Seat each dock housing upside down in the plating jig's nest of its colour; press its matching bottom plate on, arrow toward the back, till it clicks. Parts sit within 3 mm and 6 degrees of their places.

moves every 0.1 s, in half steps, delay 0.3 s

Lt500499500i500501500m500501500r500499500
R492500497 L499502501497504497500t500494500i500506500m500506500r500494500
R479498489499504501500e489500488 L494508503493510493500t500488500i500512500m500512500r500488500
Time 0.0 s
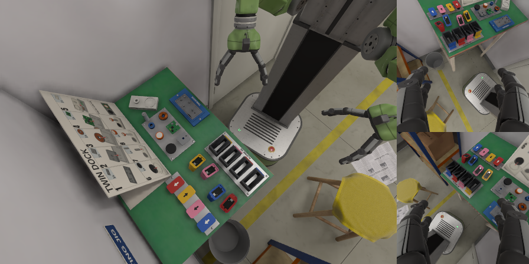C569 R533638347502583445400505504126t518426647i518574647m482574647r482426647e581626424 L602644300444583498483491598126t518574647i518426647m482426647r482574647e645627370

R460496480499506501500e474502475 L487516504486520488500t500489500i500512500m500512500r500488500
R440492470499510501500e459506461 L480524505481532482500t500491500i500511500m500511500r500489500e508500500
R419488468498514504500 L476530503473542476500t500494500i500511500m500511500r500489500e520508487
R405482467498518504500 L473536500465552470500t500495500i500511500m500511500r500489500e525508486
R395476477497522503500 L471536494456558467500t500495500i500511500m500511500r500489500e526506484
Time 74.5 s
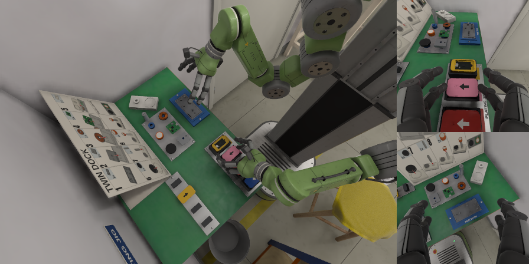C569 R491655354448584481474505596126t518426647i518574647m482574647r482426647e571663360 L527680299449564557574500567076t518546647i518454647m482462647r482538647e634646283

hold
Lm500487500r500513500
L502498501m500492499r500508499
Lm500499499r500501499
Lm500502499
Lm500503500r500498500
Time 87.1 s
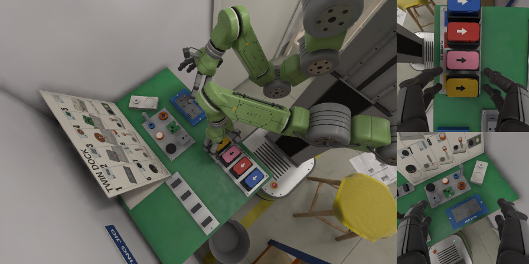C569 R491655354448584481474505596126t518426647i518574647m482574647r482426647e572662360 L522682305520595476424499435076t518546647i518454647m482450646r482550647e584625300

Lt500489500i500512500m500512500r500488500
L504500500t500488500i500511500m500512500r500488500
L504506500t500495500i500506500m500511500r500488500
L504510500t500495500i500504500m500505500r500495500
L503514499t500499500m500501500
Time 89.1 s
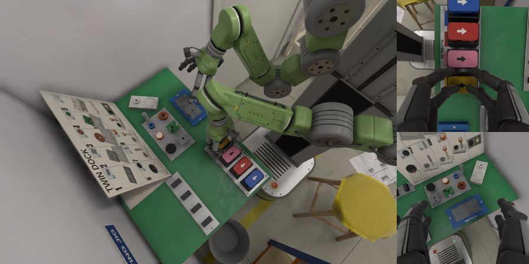C569 R491655354448583481474505596126t518426647i518574647m482574647r482426647e572663360 L521679306518596477424499435033t518525647i518475647m482479647r482522647e584623300

L506434499t500518500i500481500m500505500r500495501
L503464499t500517499i500481499m500498500r500502500
Lt500512499m500496500r500505500
L503504499
hold
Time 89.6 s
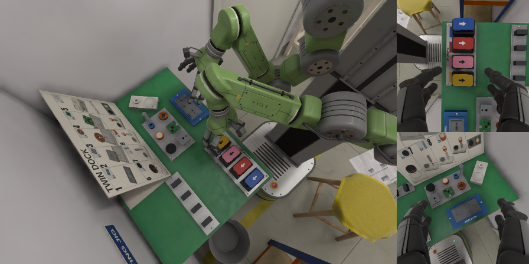C569 R491655354448583481474505596126t518426647i518574647m482574647r482426647e572662360 L522663305519595476424499435085t518551647i518450647m482441646r482558647e584610300

hold
hold
hold
hold
hold
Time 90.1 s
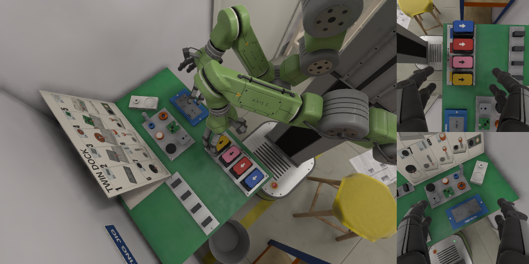C569 R491655354448584481474505596126t518426647i518574647m482574647r482426647e572662360 L522662305520595476424500435110t518563646i518437646m482437646r482563647e584609300

hold
hold
hold
hold
hold
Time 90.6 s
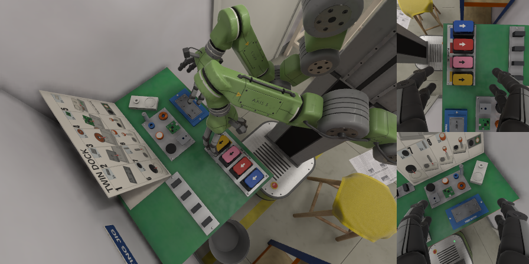C569 R491655354448584481474505596126t518426647i518574647m482574647r482426647e572662360 L522662305520595476424500435110t518563646i518437646m482437646r482563647e584609300

hold
hold
hold
hold
hold
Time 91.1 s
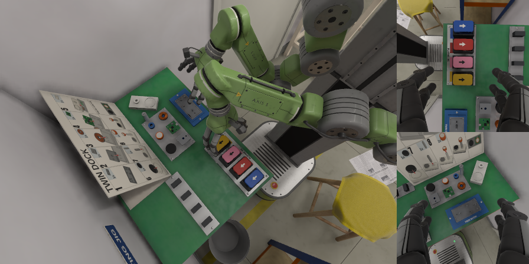C569 R491655354448584481474505596126t518426647i518574647m482574647r482426647e572662360 L522662305520595476424500435110t518563646i518437646m482437646r482563647e584609300

done
